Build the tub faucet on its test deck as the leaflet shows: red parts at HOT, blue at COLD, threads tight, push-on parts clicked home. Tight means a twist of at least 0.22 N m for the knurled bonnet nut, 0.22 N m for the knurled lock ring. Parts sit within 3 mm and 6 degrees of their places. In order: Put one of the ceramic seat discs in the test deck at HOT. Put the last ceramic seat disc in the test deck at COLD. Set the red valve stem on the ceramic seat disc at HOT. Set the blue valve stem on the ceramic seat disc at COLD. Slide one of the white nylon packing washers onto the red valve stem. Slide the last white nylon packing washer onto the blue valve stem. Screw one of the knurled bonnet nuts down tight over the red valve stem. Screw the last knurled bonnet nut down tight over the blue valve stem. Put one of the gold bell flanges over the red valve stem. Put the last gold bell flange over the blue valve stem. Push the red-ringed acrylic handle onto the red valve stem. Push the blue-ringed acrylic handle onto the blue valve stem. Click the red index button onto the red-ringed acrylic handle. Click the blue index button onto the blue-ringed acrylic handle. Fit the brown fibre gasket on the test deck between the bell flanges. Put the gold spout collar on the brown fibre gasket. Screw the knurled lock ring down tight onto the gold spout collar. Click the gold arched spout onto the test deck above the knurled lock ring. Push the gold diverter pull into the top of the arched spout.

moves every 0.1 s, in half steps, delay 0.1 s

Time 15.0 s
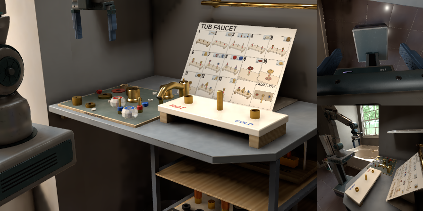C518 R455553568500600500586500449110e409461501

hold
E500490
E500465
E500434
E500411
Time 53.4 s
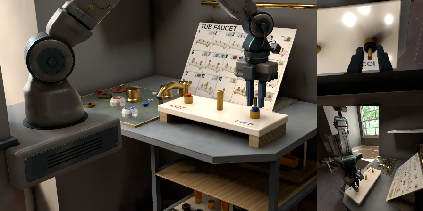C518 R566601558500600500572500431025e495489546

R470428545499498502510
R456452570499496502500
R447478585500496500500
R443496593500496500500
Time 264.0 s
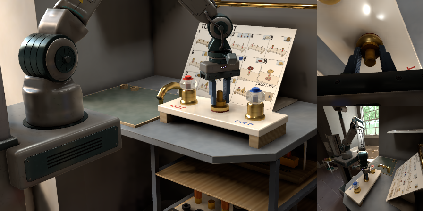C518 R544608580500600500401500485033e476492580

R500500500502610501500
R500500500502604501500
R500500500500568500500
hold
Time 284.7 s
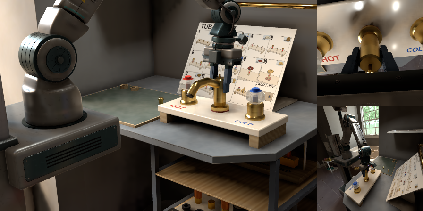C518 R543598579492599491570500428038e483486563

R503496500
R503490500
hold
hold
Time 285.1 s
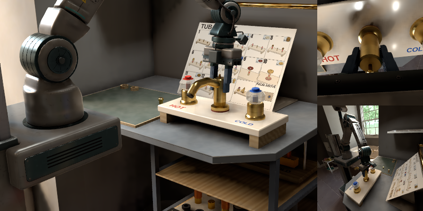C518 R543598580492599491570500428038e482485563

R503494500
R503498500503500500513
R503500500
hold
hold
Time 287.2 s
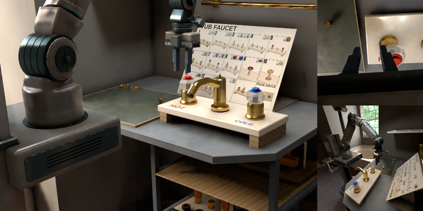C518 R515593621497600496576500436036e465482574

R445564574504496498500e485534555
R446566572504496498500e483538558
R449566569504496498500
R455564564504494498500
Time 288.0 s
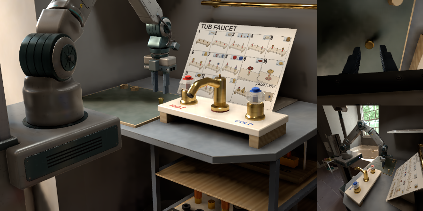C518 R499616642500600499580500440036e461496592

hold
R501500498
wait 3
R501500498
hold
hold
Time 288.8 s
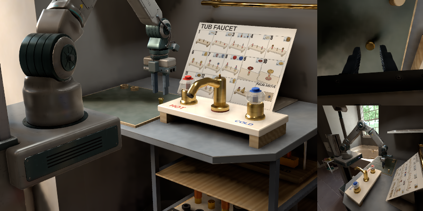C518 R499616642500600500580500440036e461496592

hold
R502516501
R502532501
R501538498
R500530500
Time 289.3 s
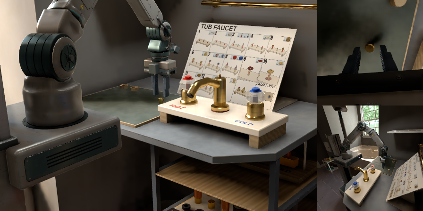C518 R499620642500600500580500440036e462499594

R498516499
hold
hold
R500498500500500500464
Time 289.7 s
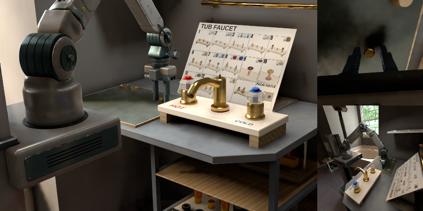C518 R499623642500600500580500440036e463500595

hold
hold
hold
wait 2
R505474494
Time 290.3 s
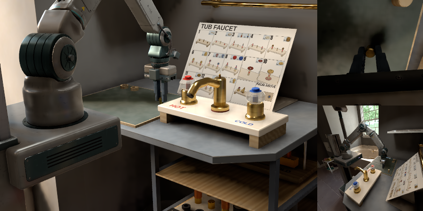C518 R499623642500600500580500440019e463500595

R512448484
R525428464500502500500
R539424447500504500500
R549422437500504500500
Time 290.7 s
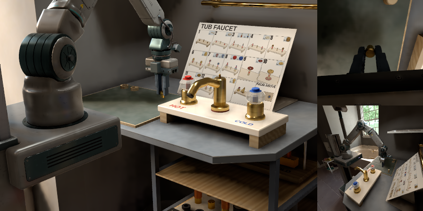C518 R502612638500600500579500439019e463491587

R550422432500504500500
R550426430500504500500
R551428431500504500500
R552432429500504500500
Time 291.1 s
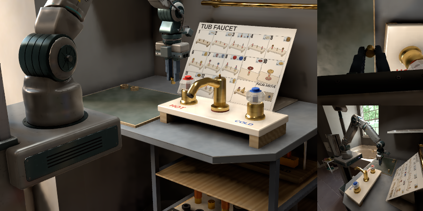C518 R513597624500600501577500437019e464481574

R555434426499504502500
R557440423499506502500
R560446420500506500500
R561456418
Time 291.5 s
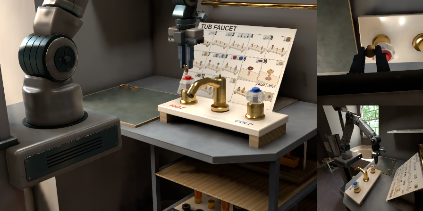C518 R524584608500600500575501434019e465476563

R562464414498504499500
R562470417498506499500
R559476421500506500500
R545490439
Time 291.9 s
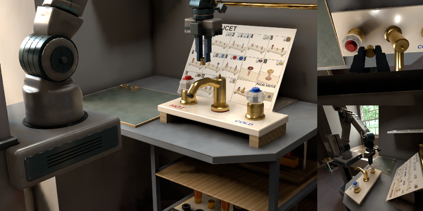C518 R536577591500600500573500431019e468474556

R529504459500502500500
R513510483
hold
hold
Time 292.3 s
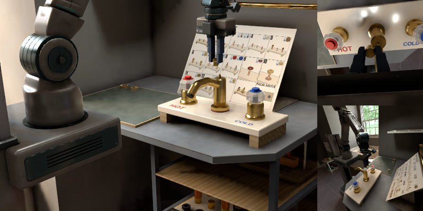C518 R541577584500600500572500430019e471475555

hold
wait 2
R499498502
hold
hold
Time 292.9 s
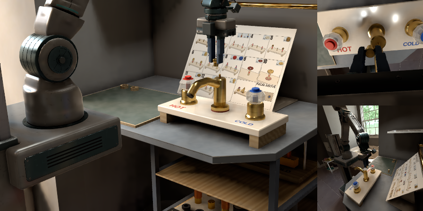C518 R541577584500600500572500430019e470474555

hold
R507508488
R514516475
R514524475
R508526483
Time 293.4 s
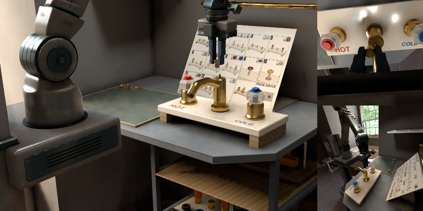C518 R543579581500600500572500430019e472475554

R502524494
R501518498
hold
hold
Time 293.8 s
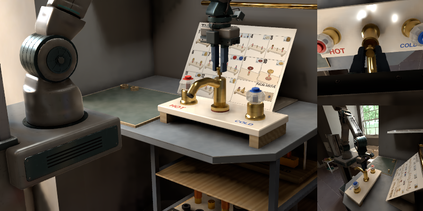C518 R544583580500600500572500430019e474476555

hold
R500502500
R500506500
R500512500
R500514500
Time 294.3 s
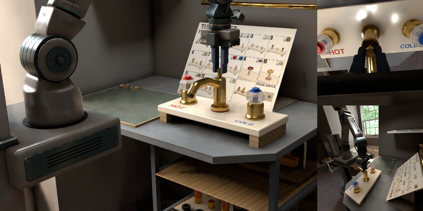C518 R544584580500600500572500430019e475477555

R500516500
R500518500
hold
hold
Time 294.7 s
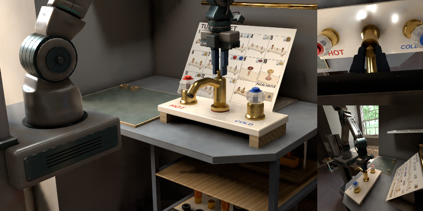C518 R544585580500600501572500430019e475477556

R499510502
R499504502
R499500502
R499496502
hold
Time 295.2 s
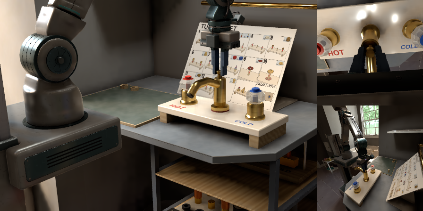C518 R544585580500600500572500430019e475477555

R499494502
hold
hold
R500498500
R500500500500500500515
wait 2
R500500500
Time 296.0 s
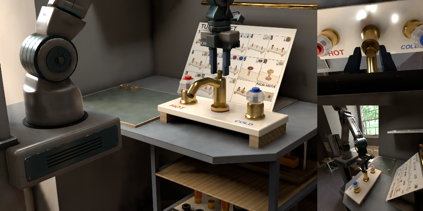C518 R544585580500600500572500430034e475477555

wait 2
R489480494
R473460486500500500540
R442452470500500500540
R418458459500500500529
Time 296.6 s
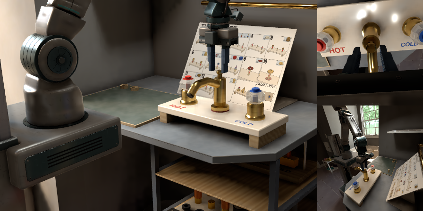C518 R540580578500600500572500430066e468472551

R406462452
R403464452
R406466452
R412468457
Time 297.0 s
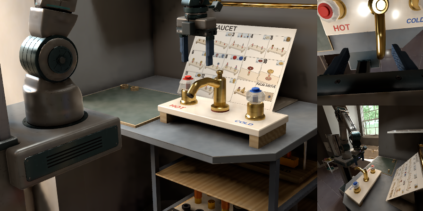C518 R521572569501600501572500430080e451464539

R430474466
R451484475
R475492486
hold
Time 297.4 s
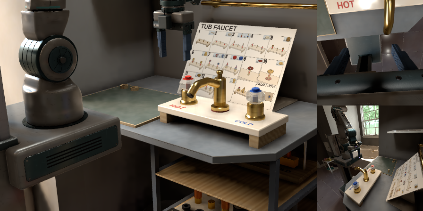C518 R508568562500600501572500430080e441461530

hold
hold
hold
R500500500
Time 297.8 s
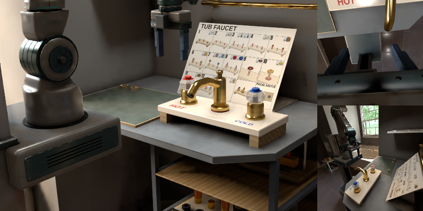C518 R508568562500600500572500430080e441461530

hold
hold
hold
hold
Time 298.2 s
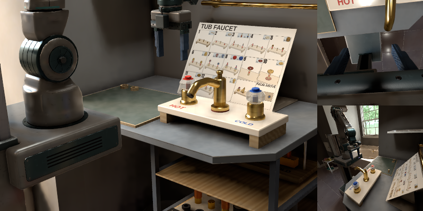C518 R508568562500600500572500430080e441461530

hold
hold
hold
hold
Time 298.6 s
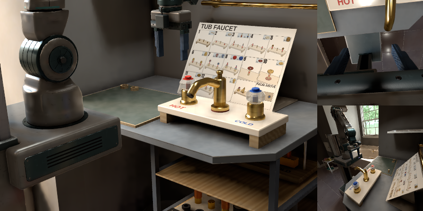C518 R508568562500600500572500430080e441461530

done
